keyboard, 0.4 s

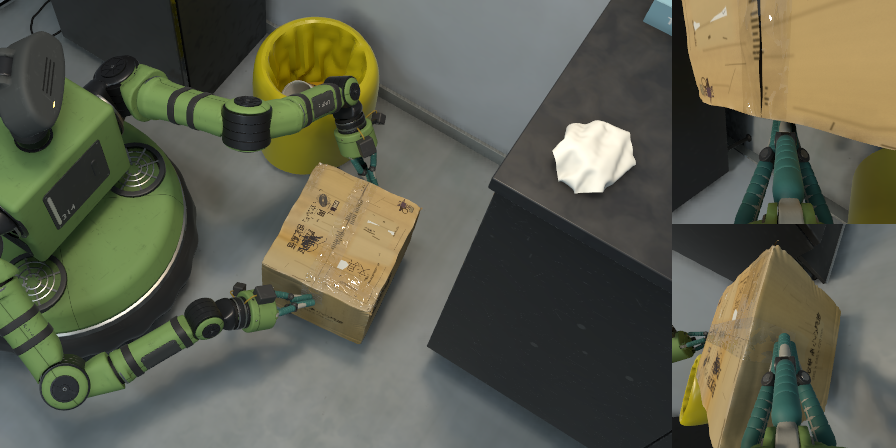R 31 1712 678, 87 37 32, 20 33 -92, 2. L 166 1703 954, 33 81 -49, -93 35 -6, 2. Camera 1954, 5 89 45, 100 -5 0

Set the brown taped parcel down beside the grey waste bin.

R> d54 f11 w65 x2 L> d53 f11 w65 x1
